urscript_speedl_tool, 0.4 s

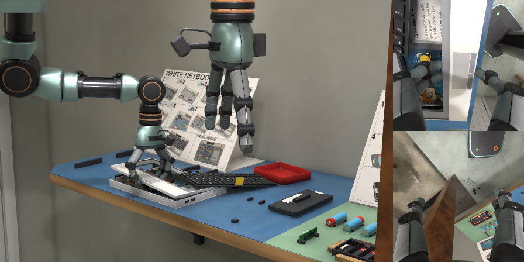R 48 163 793, 0 100 0, -21 0 98, 126, tips 0 -75 146, 12 74 147, -12 74 147. L -121 429 1435, -3 100 -3, -71 -4 -71, 52, tips 0 35 136, 12 -34 138, -12 -34 137. Base. Camera 467, 0 20 98, 100 0 0

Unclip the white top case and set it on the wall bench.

speedl(in_tool([-0.001, -0.001, 0.001, 0.00, 0.00, 0.00]), a=5) # right
rq_move(0) # right
set_thumb([0.000, 0.000, 0.000]) # right
set_index([0.000, 0.000, 0.000]) # right
set_middle([0.000, 0.000, 0.000]) # right
speedl(in_tool([-0.130, -0.052, -0.059, 0.45, 0.00, 0.00]), a=5) # left
rq_move(179) # left
set_thumb([0.000, 0.000, 0.000]) # left
set_index([0.000, 0.000, 0.000]) # left
set_middle([0.000, 0.000, 0.000]) # left
set_base([0.000, 0.000, 0.000])
